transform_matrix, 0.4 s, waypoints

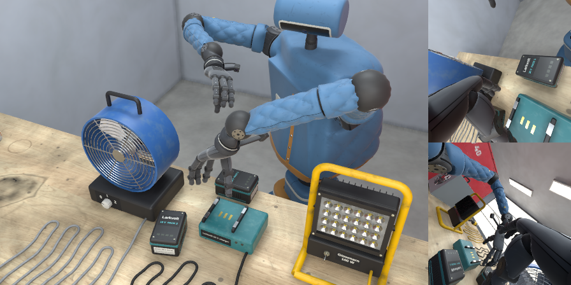R 411 86 236, 29 61 -73, -2 77 64, 96, tips 17 -11 122, 29 104 124, 6 105 125, -18 105 121. L 512 306 134, 17 31 -94, -38 90 23, 96, tips 16 11 122, 29 -105 124, 6 -105 125, -18 -105 121. Camera 778 1162 943, -24 -77 -60, -95 32 -3
right matrix: -0.958 -0.016 0.286 0.411 0.171 0.770 0.615 0.086 -0.230 0.638 -0.735 0.236; gripper: 0.096; thumb: 0.017 -0.011 0.122; index: 0.029 0.104 0.124; middle: 0.006 0.105 0.125; ring: -0.018 0.105 0.121
left matrix: -0.912 -0.375 0.168 0.512 -0.313 0.899 0.307 0.306 -0.266 0.227 -0.937 0.134; gripper: 0.096; thumb: 0.016 0.011 0.122; index: 0.029 -0.105 0.124; middle: 0.006 -0.105 0.125; ring: -0.018 -0.105 0.121

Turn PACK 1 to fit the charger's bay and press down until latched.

right matrix: -0.958 -0.015 0.287 0.411 0.172 0.770 0.614 0.086 -0.230 0.638 -0.735 0.237; thumb: 0.017 -0.012 0.122; index: 0.029 0.104 0.123
left matrix: -0.975 0.146 0.166 0.458 0.194 0.925 0.325 0.273 -0.106 0.349 -0.931 0.130; middle: 0.006 -0.106 0.125
